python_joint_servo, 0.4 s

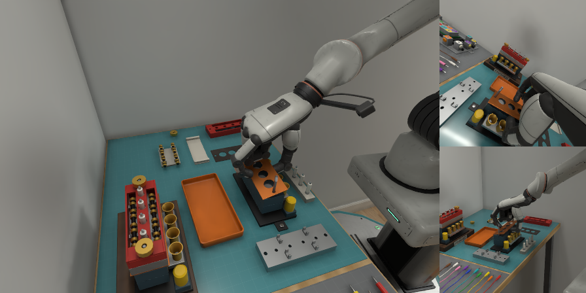R joints 2 -11 135 36 19 -51, 550 49 69, 12 7 -99, 98 16 13, 25, tips 23 35 155, 23 100 157, 9 64 90, -15 61 80, -32 60 73. Torso joints 415. Base. Camera 713 451 462, -13 -80 -59, -99 15 1
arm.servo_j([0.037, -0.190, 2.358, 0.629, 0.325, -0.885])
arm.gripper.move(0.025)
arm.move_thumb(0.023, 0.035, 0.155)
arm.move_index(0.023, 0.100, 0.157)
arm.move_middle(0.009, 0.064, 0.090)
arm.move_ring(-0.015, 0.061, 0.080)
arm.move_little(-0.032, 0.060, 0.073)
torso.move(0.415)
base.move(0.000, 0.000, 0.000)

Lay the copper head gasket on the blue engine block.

arm.servo_j([0.036, -0.193, 2.361, 0.631, 0.323, -0.887])
arm.gripper.move(0.019)
arm.move_thumb(0.021, 0.035, 0.164)
arm.move_index(0.022, 0.099, 0.164)
arm.move_middle(0.009, 0.062, 0.099)
arm.move_ring(-0.015, 0.058, 0.087)
arm.move_little(-0.030, 0.056, 0.077)
